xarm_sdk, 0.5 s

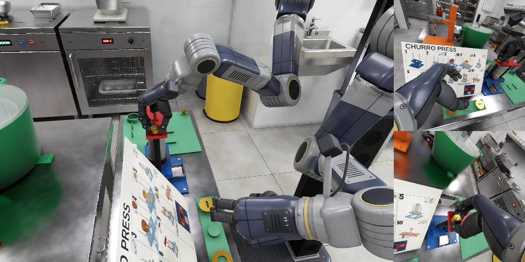R 527 19 253, 0 -1 -100, 88 -48 0, 18, tips 21 27 124, 26 61 126, 5 59 125, -10 43 56, -22 42 51. L 386 287 251, 7 -74 -67, -100 -9 0, 59, tips 15 -9 124, 23 -84 125, 6 -84 125, -10 -41 66, -21 -39 60. Base. Camera 532 580 643, -17 -79 -59, -98 18 4
right.set_servo_cartesian([527.0, 19.0, 252.8, 179.8, 0.2, 61.3])
right.set_gripper_position(159)
right.move_thumb(20.5, 27.2, 123.8)
right.move_index(26.2, 61.2, 125.6)
right.move_middle(4.6, 59.3, 124.7)
right.move_ring(-9.8, 42.9, 55.8)
right.move_little(-22.0, 41.6, 50.9)
left.set_servo_cartesian([386.3, 286.8, 251.2, 180.0, -48.1, -84.5])
left.set_gripper_position(527)
left.move_thumb(14.6, -9.3, 124.3)
left.move_index(23.3, -83.8, 125.1)
left.move_middle(6.2, -83.7, 125.3)
left.move_ring(-9.9, -40.6, 65.6)
left.move_little(-21.5, -38.6, 59.5)
base.move(0.0, 0.0, 0.0)

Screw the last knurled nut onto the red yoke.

right.set_servo_cartesian([528.3, 19.2, 253.0, 179.8, 0.4, 54.4])
right.set_gripper_position(29)
right.move_thumb(26.7, 58.8, 111.0)
right.move_index(20.2, 40.7, 116.7)
right.move_middle(4.9, 46.3, 118.2)
right.move_ring(-9.9, 43.2, 55.7)
right.move_little(-21.7, 41.6, 50.9)
left.set_servo_cartesian([386.6, 286.9, 251.1, 179.9, -48.1, -84.5])
left.set_gripper_position(524)
left.move_thumb(14.7, -8.5, 124.3)
left.move_index(23.3, -83.9, 125.1)
left.move_middle(6.2, -84.5, 125.1)
left.move_ring(-9.9, -40.7, 65.1)
left.move_little(-21.3, -38.6, 59.6)
base.move(0.1, 0.0, 0.0)
